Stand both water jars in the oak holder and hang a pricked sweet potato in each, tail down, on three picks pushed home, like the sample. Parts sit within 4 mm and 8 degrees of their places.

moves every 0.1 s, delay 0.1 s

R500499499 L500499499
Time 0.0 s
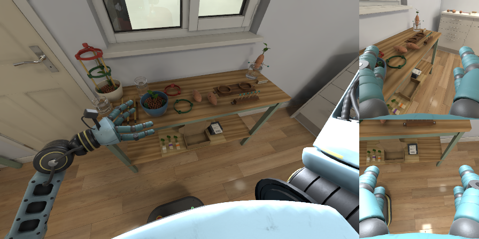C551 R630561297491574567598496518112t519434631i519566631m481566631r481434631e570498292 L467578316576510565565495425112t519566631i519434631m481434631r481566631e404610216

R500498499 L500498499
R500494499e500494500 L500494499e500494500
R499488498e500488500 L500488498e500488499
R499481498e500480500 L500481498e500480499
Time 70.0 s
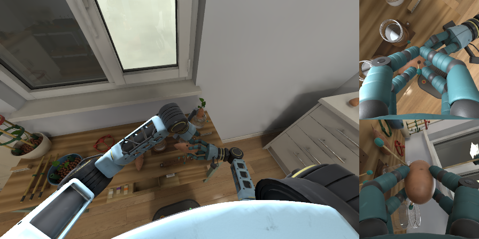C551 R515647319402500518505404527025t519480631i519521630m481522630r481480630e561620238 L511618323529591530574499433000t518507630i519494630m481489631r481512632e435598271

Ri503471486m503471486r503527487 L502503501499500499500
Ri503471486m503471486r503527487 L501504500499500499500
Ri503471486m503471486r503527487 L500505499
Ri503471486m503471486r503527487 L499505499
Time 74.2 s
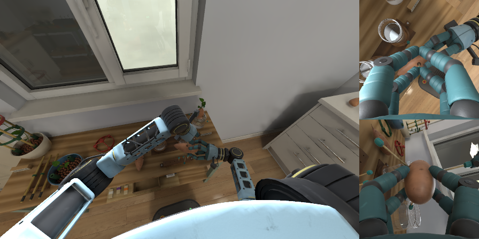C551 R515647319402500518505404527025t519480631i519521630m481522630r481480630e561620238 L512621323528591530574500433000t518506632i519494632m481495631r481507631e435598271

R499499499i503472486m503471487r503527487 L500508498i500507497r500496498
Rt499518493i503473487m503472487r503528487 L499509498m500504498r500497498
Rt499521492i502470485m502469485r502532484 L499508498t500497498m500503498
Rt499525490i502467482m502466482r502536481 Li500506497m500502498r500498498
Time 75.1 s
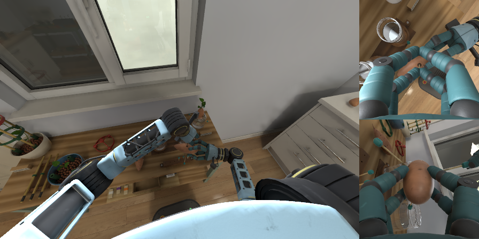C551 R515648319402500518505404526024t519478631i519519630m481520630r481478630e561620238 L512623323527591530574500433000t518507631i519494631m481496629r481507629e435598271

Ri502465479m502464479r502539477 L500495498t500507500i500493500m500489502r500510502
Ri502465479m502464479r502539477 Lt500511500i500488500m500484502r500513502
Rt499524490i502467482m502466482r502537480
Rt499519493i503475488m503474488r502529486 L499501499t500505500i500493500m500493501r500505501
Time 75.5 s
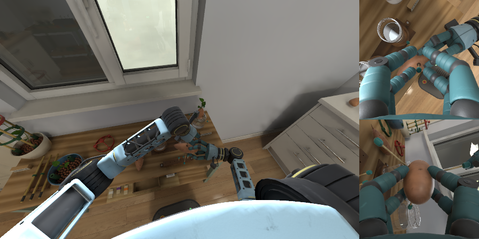C551 R515647319402500518505404526024t519479631i519519630m481520630r481479630e561620238 L512622323527591530574500433014t518516631i519485631m481483631r481518631e435598271

Ri503475488m503474488r503529486 L499504499t500496500i500504500m500501500r500498500
Ri503475488m503474488r503529487 L499506499t500496500i500505500m500502500r500497500
Ri503474488m503473488r503529487 L499505498t500496500m500503500r500497500
Ri503474488m503473488r503529487 L499503498t500496500i500505500m500503500r500497500
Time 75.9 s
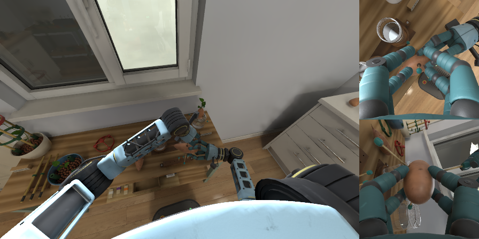C551 R515648319402500518505404527024t519479631i519519630m481521630r481479630e561620238 L512624323528591530574500433010t518514631i519487631m481482631r481517631e435599271

Ri503474488m503473488r503529487 Lt500495500i500505500m500503500r500496500
Ri503474488m503473488r503529487 Lt500495500i500505500m500504500r500496500
Ri503474488m503473488r503529487 Lt500495500i500505500m500499500r500496500
Ri503474488m503473488r503529487 L500497499t500495500i500504500r500496500
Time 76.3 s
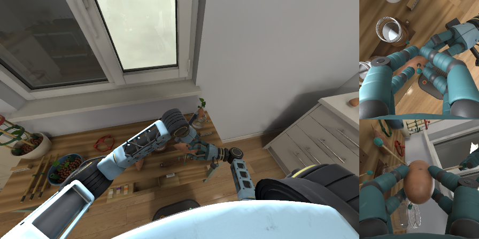C551 R515648319402500518505404527025t519479631i519519630m481521630r481479630e561620238 L512624323528591530574500433000t518508631i519493631m481486631r481513631e435599270

Ri503474488m503473488r503529487 L500495499r500495500
Ri503474488m503473488r503529487 L500493499m500499500r500495500
Ri503474488m503473488r503529487 L499493499i500504499m500501500r500499500
Ri503474488m503473488r503529487 L499491499t500495498i500508497m500505499r500496498
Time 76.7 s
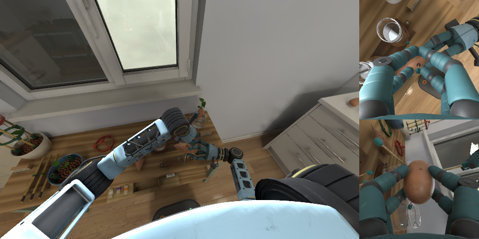C551 R515648319402500518505404527025t519479631i519520630m481521630r481479630e561620238 L512623323528591530574500433000t518506632i519493632m481484631r481509632e435599271

Ri503474488m503473488r503529487 L499490498m500506498r500496497
Ri503474488m503473488r503529487 L498488496r500496498
Ri503474488m503473488r503529487 L496489495m500503499
Ri503474488m503473488r503529487 L496492495
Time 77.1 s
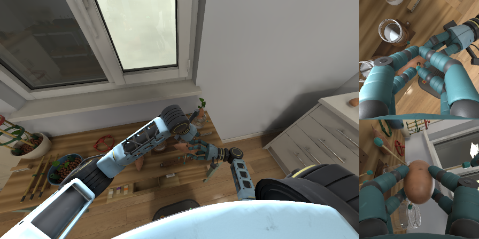C551 R515648319402500518505404527025t519479631i519520630m481521630r481479630e561620238 L512619322528591530574500433000t518506632i519493632m481489629r481505629e435598271

Ri503474488m503473488r503529487 L497495497
Ri503474488m503473488r503529487
Ri503474488m503473488r503529487 L499499499t500496498
Ri503474488m503473488r503529487
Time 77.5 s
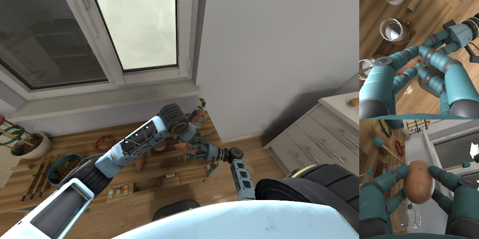C551 R515648319402500518505404527025t519479631i519520630m481521630r481479630e561620238 L511618322528591530574500433000t518506632i519493632m481490629r481505629e434598271

Ri503474488m503473488r503529487 L499499498t500497498i500506497
Ri503474488m503473488r503529487 L498493498t500506500i500496499m500493502r500508502
Ri503474488m503473488r503529487 L494487498t500523501i500477500m500479502r500524503
Ri503474488m503473488r503529487 L484488497t500533500i500466500m500471502r500534502e488496501
R499498500i503474488m503473488r503529487 L472495495t500529499i500469499m500475500r500529500
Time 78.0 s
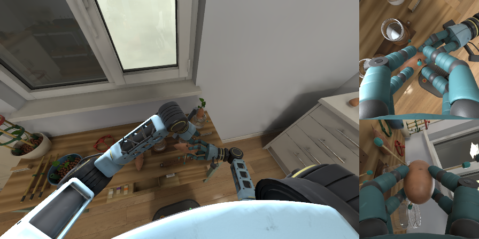C551 R515648319402500518505404527025t519479631i519520630m481521630r481479630e561620238 L509615322528591530574500433032t518525633i519477633m481474632r481523632e433597272

R498492505500500497500i503474488m503473488r503529487 L458507493
R496484511499500493500i503474488m503473488r503529487 L447519493499499500500
R493473518497500486500i503474488m503473488r503529487 L442529494495492501500
R488464524495500480500i503474488m503473488r503529487 L440537494490483501500i500499500m500499500
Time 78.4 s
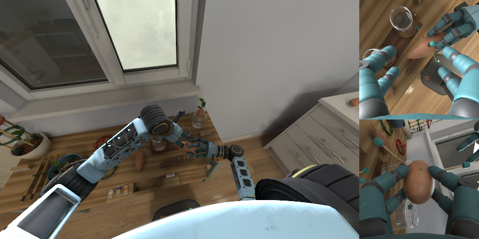C551 R514644323402508518498404528025t519479631i519520630m481521630r481479630e562620239 L493620320527592530576499435067t518542631i519458631m481459631r481541631e420600265

R480457527493500473500i503474488m503473488r503529487e511502520 L442541495485474502500t500499500i500501500
R471454527492501468500i503474488m503473488r503529487e510503536 L443543497482468503500i500501500
R461457525491502464500t499522491i503470485m503469485r503533483e504503552 L443544498481464505500e488505484
R453464522490502462500t499525490i503467482m503466482r503536481e494500568 L443544498482463506500e490504487
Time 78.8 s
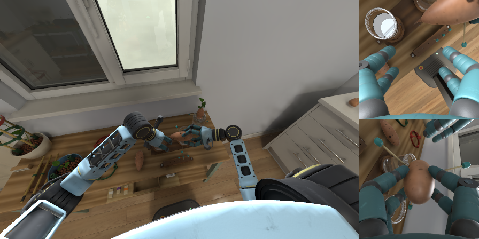C551 R507632331409539515468412535025t519479631i519520630m481521630r481479630e565620245 L476633319518596520591491460066t518541631i519459631m481459631r481541631e414603257

R448476520490503462500t499527488i502464479m502463479r502539477e480494578 L442542498484463508500
R446487518491503461500i502464479m502463479r502539477e466486580 L441541497486466508500
R444500517492503461500i502464478m502463478r502539477 L440540496490472507500
R444509515492503461500i502464478m502463478r502539477 L442540496493480506500
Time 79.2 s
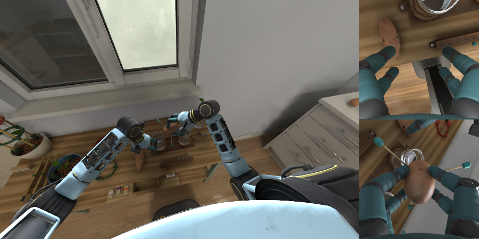C551 R487626338442581509431445547024t519479631i519519630m481521630r481479630e556617276 L453650318504600504600496508066t518541631i519459631m481459631r481541631e410604251

R445521514492503462500i502464478m502463478r502539477 L451540496497489504500
R449530512493503464500i502464478m502463478r502539477 L464538497
R459537510494502468500i503464478m502463478r502539477 L479533497
R471539506496501475500i503464478m502463478r502539477 L492526498
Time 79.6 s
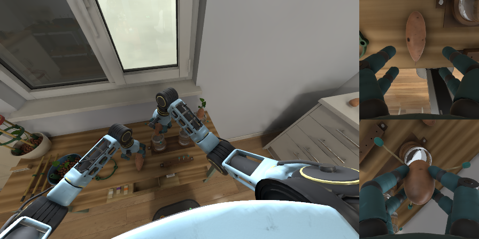C551 R470636344483599502416485553024t519479631i519519630m481521630r481479630e535603294 L439663317500600501598500518066t518541631i519459631m481459631r481541631e408605246

R485536502497501483500i503464478m503463478r502539477 L499516498
R494531499498501490500i503464478m503463478r502539477 L502507499
R498526498i503464478m503463478r502539477
R500521498i503464478m503463478r503539477
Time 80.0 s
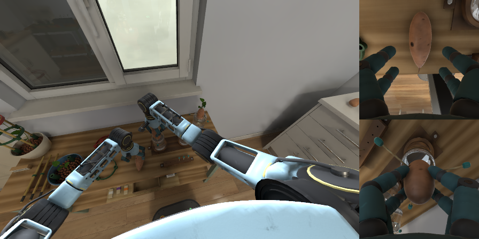C551 R466647345501600499416501554024t519479631i519520630m481521630r481479630e525595296 L438668317500600502598500517066t518541631i519459631m481459631r481541631e408606245

R501513498i503464478m503463478r503539477
R501506498i503464478m503463478r503539477
Ri503464478m503463478r503539477
Ri503464478m503463478r503539477
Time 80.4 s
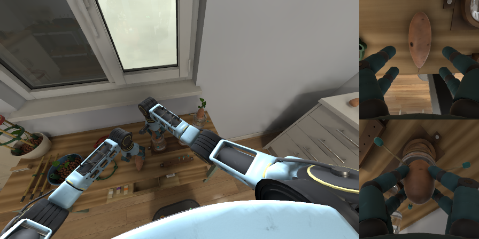C551 R466651344500600499416501554024t519479631i519520630m481521630r481479630e525595295 L438668317500600502598500517066t518541631i519459631m481459631r481541631e408606245

Ri503464478m503463478r503539477
Ri503464478m503463478r503539477
Ri503464478m503463478r503539477
R502499499i503464478m503463478r503539477
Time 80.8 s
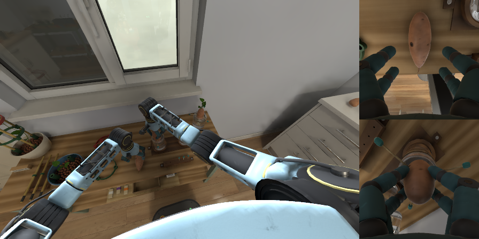C551 R466651344500600499416501554024t519479631i519520630m481521630r481479630e525595295 L438668317500600502598500517066t518541631i519459631m481459631r481541631e408606245

R503499499i503464479m503463479r503539477 L502499500
Ri503464479m503463479r503539477
Ri503464479m503463479r503539477
Ri503464478m503463478r503539477
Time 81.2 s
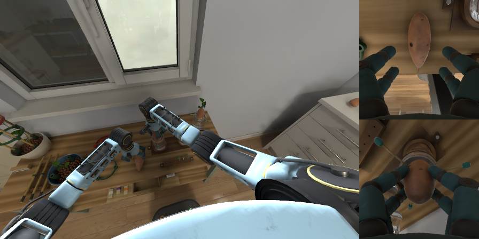C551 R467651344500600499416501554024t519479631i519520630m481521630r481479630e526596295 L438668317500600502598500517066t518541631i519459631m481459631r481541631e408606246

Ri503464478m503463478r503539477 L501499499
Ri503464479m503463479r503539477
R501499500i503464479m503463479r503539477
R502501500500499501500i503464479m503463479r503539477
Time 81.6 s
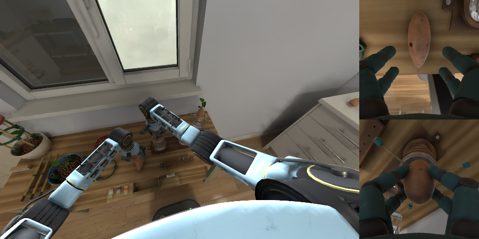C551 R467651344500600499416501554024t519479631i519520630m481521630r481479630e526596295 L438668317500600502598500517066t518541631i519459631m481459631r481541631e408606246

R502503500i503464479m503463478r503539477
R502504499i503464479m503463478r503539477
Ri503464479m503463479r503539477
R501501499i503464479m503463479r503539477
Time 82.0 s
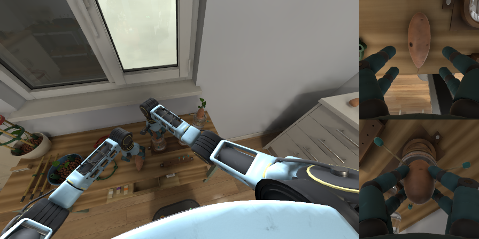C551 R467652345499600499415500553024t519479631i519520630m481521630r481479630e526596295 L438668317500600502598500517066t518541631i519459631m481459631r481541631e408606246

R501500499t499514495i502480492m502479492r502522491
Rt500499500i500499500m500500499r500499500
Rt500498500i500502500m500502500r500498500
Rt500496500i500504500m500504500r500496500
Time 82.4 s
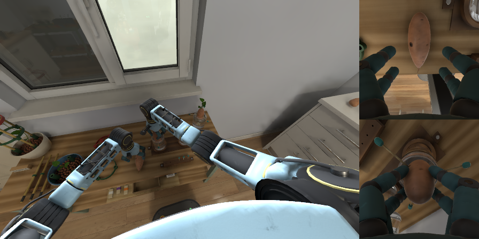C551 R467653345499600499415500553028t519477631i519522631m481523630r481477630e526596295 L438668317500600502598500517066t518541631i519459631m481459631r481541631e408606246

Rt500490500i500511500m500510500r500490500
Rt499486500i500515500m500514500r500486500
Rt499490500i500512500m500510500r500490500
Rt499496500i500506500m500505500
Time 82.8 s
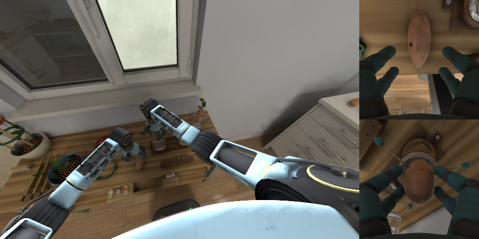C551 R467653345499600499415500553049t519467631i519532631m481533630r481467631e526596295 L438668317500600502598500517066t518541631i519459631m481459631r481541631e408606246

Ri500501500m500501500r500499500
Rm500500501r500500501
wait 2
R502489499 L501506499
R502478499 L501514499499500500500
R502467499 L501523498
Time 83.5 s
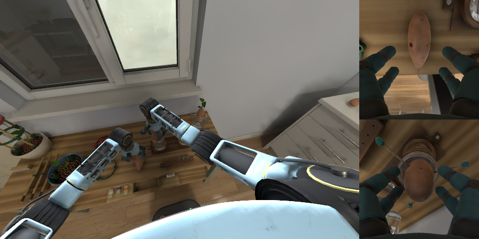C551 R467650345499600499415500553054t518465631i519535631m481535631r481465631e526596296 L438670317500600501598500517066t518541631i519459631m481459631r481541631e409606246

R501462499 L501528498
R501463499 L501531498
R501469499 L501531499t500494500i500506500m500506500r500494500
R501481499 L501526499500501500500t500488500i500512500m500512500r500488500e508502505
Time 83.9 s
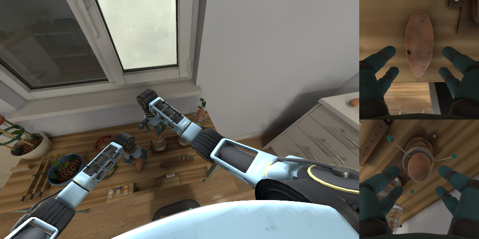C551 R467637345499600499415500553054t518465631i519535631m481535631r481465631e526594297 L438680317500600500598500517064t518540631i519460631m481459631r481540631e412608246

L501520499t500488500i500512500m500512500r500488500e506501505
L501511499t500488500i500512500m500512500r500488500
Li500512500m500512500r500488500
Lt500491498i500516497m500514497r500486497
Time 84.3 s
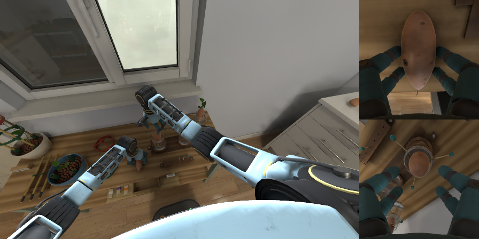C551 R467635345499600499415500553054t518465631i519535631m481535631r481465631e526594298 L438685317500600500599500517044t518529632i519469632m481473631r481526631e414608247

Lt500480493i500532488m500527489r500474489
Lt500471487i500543478m500538480r500463480
R503499498501499501500t500501500i500499500m500499500r500501500 L501499499t500472488i500543479m500537481r500464481
R511499493502497505500t500505500i500492500m500492499r500508499 L501491499r500465482
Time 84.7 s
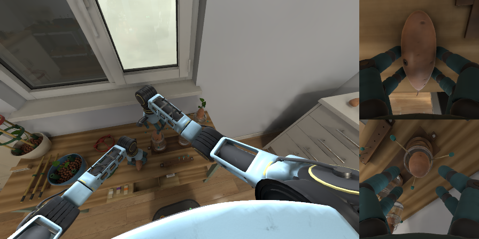C551 R467635345499600499415500553054t518465631i519535631m481535631r481465631e526594297 L438685317500600500599500517041t518528630i519471631m481475631r481524630e414608247

R522499485503494511500t500501500i500499500m500499500r500501500 L501480499t500473490i500542480
R536500476506488521500t500507499i500490498m500490498r500510498 L502468498501506499500
R548499467510482531500t500499500i500502500m500502500r500498500 L505459496502513498500
R557500462516478539500 L510453492505524497500
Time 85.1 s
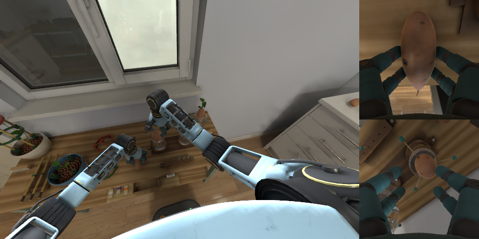C551 R476635338477597504412478541042t518470630i519529630m481529630r481471630e544609289 L439677316501600502599499511041t519528630i519471631m481475631r481524630e410607245

R561499458521475544500 L517450487507532496500
R561499456527475546500e604516398 L522453483508538496500e475487489
R560498456531476547500e592494391 L526458482509541496500e477486491
R558499458532482543500e570477396 L528463485510542497500
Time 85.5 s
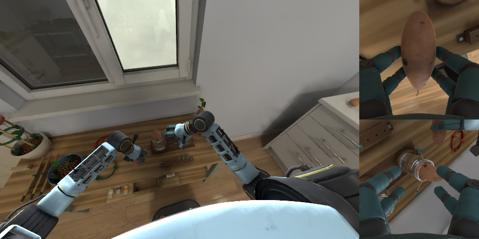C551 R492635326433573513427432508050t518467631i519533631m481533631r481467631e570618267 L444662313507599508597496476041t519528630i519471631m481475631r481524630e403604242

R556499463530488538500e545471412 L531468491511542497500
R548500472524494528500 L534473498512541498500
R537500480517498520500 L537477503513541499500
R522500488510499511500 L540480506514540500500
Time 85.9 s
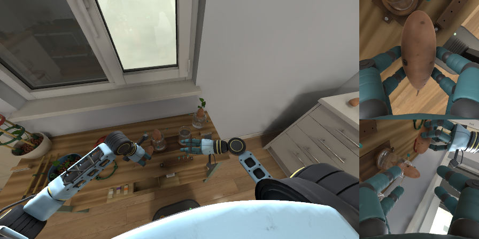C551 R509633314408534518462412473050t518467631i519533631m481533631r481467631e589610236 L455651311515597516573500432041t519528630i519471631m481475631r481524630e398601242

L542482507515540501500
L545483507516540502500
R501500499 L547484507517539502500
R501500499 L549484506517536503500
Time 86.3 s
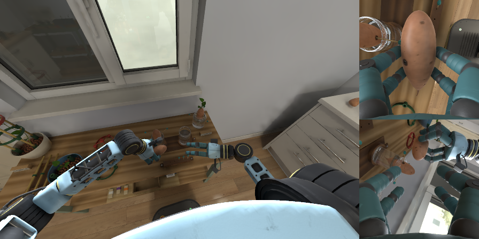C551 R513633312406527520468411467050t518467631i519533631m481533631r481467631e589608229 L470645313523594524533516407041t519528630i519471631m481475631r481524630e401600247

L548484506516532503500
L542486505513525503500
L533489503509518502500i500542479r500466483
L519492501506510501500
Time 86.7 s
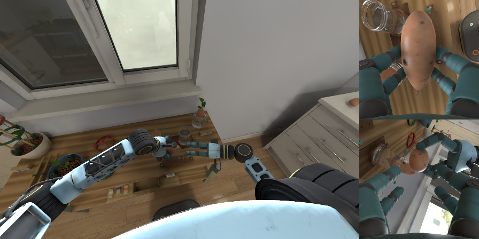C551 R513634312406526520468411467050t518467631i519533631m481533631r481467631e589608229 L487640316530590531494534406041t519528630i519471631m481475631r481524630e408600256

hold
L502498499
hold
hold
